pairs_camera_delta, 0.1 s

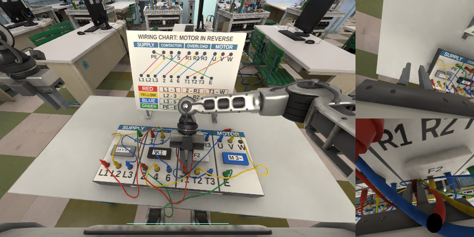R 25 167 410, -5 99 9, 100 6 -4, 12. L -401 -43 406, 0 64 76, 100 -1 1, 21. Base. Head 0 50. Camera 500, 0 -64 -77

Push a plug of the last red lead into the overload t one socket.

R: position x=+1 y=-3 z=-3 rotation rx=+0.0 ry=+0.1 rz=-0.2 grip=-6 | L: position x=+0 y=+0 z=+0 | base forward=+0 left=+0 turn_left=+0.0 | head pan=-0.1 tilt=-0.1
